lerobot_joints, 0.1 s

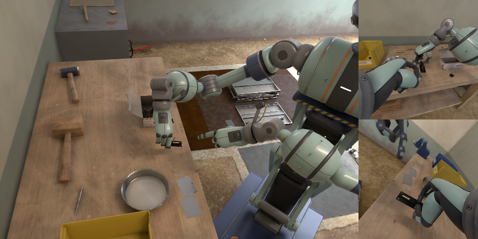R joints 17 44 12 99 70 -93 -41, 499 -425 71, 2 -2 -100, 70 71 0, 1, tips 18 35 106, 20 56 108, 6 45 63, -10 43 56. L joints 74 1 -85 99 52 -52 79, 401 -272 134, -33 -48 -82, -82 58 -1, 0, tips 33 -78 94, 28 -110 122, 5 -40 64, -10 -38 59. Torso joints 440. Camera 1029 9 834, -60 -43 -68, -63 77 6
{"right_j1.pos": 16.7, "right_j2.pos": 44.2, "right_j3.pos": 11.9, "right_j4.pos": 99.0, "right_j5.pos": 69.8, "right_j6.pos": -92.7, "right_j7.pos": -40.7, "right_grip.pos": 1, "right_thumb_x.pos": 18.4, "right_thumb_y.pos": 35.1, "right_thumb_z.pos": 106.2, "right_index_x.pos": 19.6, "right_index_y.pos": 55.9, "right_index_z.pos": 107.9, "right_middle_x.pos": 6.2, "right_middle_y.pos": 45.4, "right_middle_z.pos": 62.9, "right_ring_x.pos": -10.0, "right_ring_y.pos": 43.0, "right_ring_z.pos": 56.1, "left_j1.pos": 74.3, "left_j2.pos": 1.1, "left_j3.pos": -85.0, "left_j4.pos": 98.5, "left_j5.pos": 51.7, "left_j6.pos": -51.9, "left_j7.pos": 79.3, "left_grip.pos": 0, "left_thumb_x.pos": 32.7, "left_thumb_y.pos": -78.1, "left_thumb_z.pos": 94.2, "left_index_x.pos": 28.4, "left_index_y.pos": -110.2, "left_index_z.pos": 121.7, "left_middle_x.pos": 5.3, "left_middle_y.pos": -40.5, "left_middle_z.pos": 63.9, "left_ring_x.pos": -10.2, "left_ring_y.pos": -37.8, "left_ring_z.pos": 58.9, "t1.pos": 439.8}

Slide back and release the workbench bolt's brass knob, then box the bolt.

{"right_j1.pos": 15.2, "right_j2.pos": 45.7, "right_j3.pos": 16.8, "right_j4.pos": 104.4, "right_j5.pos": 66.6, "right_j6.pos": -94.9, "right_j7.pos": -31.5, "right_grip.pos": 0, "right_thumb_x.pos": 18.8, "right_thumb_y.pos": 44.0, "right_thumb_z.pos": 101.6, "right_index_x.pos": 20.7, "right_index_y.pos": 46.9, "right_index_z.pos": 101.9, "right_middle_x.pos": 6.2, "right_middle_y.pos": 45.4, "right_middle_z.pos": 62.9, "right_ring_x.pos": -10.0, "right_ring_y.pos": 43.0, "right_ring_z.pos": 56.1, "left_j1.pos": 74.9, "left_j2.pos": 2.0, "left_j3.pos": -84.5, "left_j4.pos": 100.4, "left_j5.pos": 52.5, "left_j6.pos": -52.9, "left_j7.pos": 79.7, "left_grip.pos": 0, "left_thumb_x.pos": 32.6, "left_thumb_y.pos": -78.2, "left_thumb_z.pos": 94.6, "left_index_x.pos": 28.3, "left_index_y.pos": -110.2, "left_index_z.pos": 121.8, "left_middle_x.pos": 5.2, "left_middle_y.pos": -40.2, "left_middle_z.pos": 64.4, "left_ring_x.pos": -10.1, "left_ring_y.pos": -37.0, "left_ring_z.pos": 59.4, "t1.pos": 440.4}
